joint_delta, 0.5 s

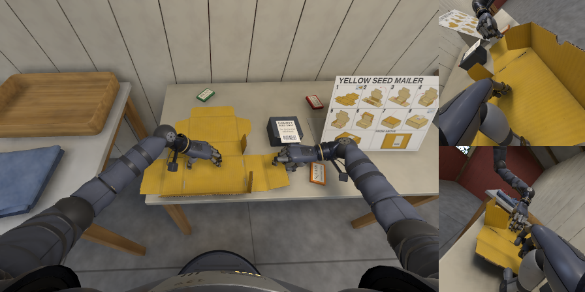R joints 22 36 -24 64 109 -82 -100, 475 -229 39, 1 49 -87, 2 87 49, 30, tips 16 16 107, 16 78 107, 6 43 74, -10 40 66, -21 39 60. L joints 31 24 -46 81 68 -63 -55, 498 60 15, 2 -2 -100, -12 99 -3, 96, tips 15 10 123, 21 -106 124, 4 -106 125, -13 -107 122, -28 -104 102. Torso joints 765. Base. Head 0 55. Camera 118 -2 686, 58 0 -82, 0 -100 0

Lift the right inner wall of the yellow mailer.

R493500498570496521562498t500502499m500500500l500500500 L501491491476493498497500t502498501m500494500 T499 B500500500
